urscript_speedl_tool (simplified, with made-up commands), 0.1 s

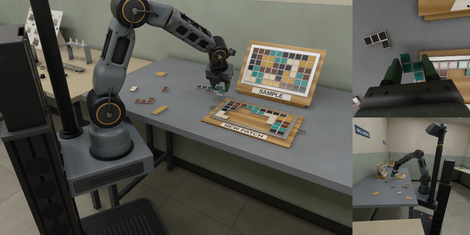R 179 432 1022, 20 90 39, 89 1 -46, 48. Base. Camera 500, 0 50 87, 100 1 0

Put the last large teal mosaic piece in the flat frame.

speedl(in_tool([-0.210, 0.172, -0.067, -0.10, 0.05, 0.17]), a=5)
rq_move(152)
set_base([0.000, 0.000, 0.00])
